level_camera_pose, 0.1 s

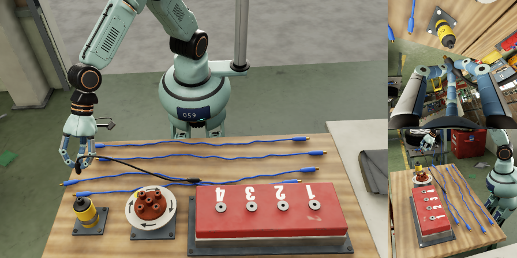R -390 728 635, -20 83 -52, 11 -51 -85, 8, tips 0 -9 143, 14 5 145, -12 5 145. Base. Camera 960, -5 69 72, 100 7 0
R402682409480583448511449415008t500500500i500500500m500500500 B500500500

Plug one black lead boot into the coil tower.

R401683403483580443498442419000t500506497i482494490m518493490
